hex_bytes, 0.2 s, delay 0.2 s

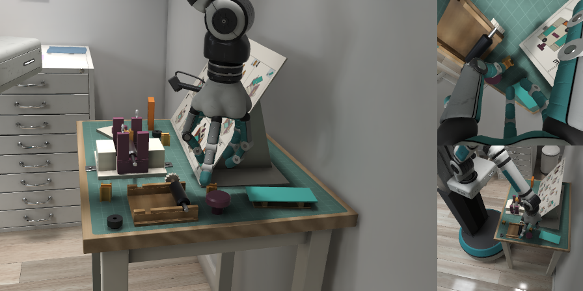R 21 321 797, -1 100 8, 99 0 15, 37, tips 0 -27 147, 113 -37 129, 16 22 147, -15 22 147, -111 -36 131. Base. Camera 411, 3 35 94, 100 -7 0

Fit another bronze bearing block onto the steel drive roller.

8037FF805800800800C3C800800800800800800800800800800800800800800800800800800
